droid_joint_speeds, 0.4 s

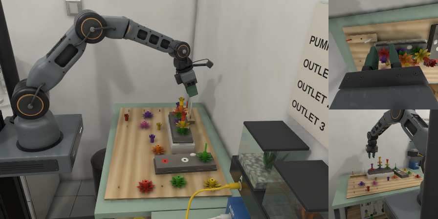R joints -14 37 76 -6 47 -165, 651 129 192, 35 1 -94, 3 -100 0, 28. Torso joints 521. Base. Camera 386 -848 613, 14 88 -45, 99 -14 3

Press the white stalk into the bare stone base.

[-0.21, 0.22, -0.08, -0.03, -0.13, 0.01, 0.70, 0.000, 0.000, 0.000, 0.000]
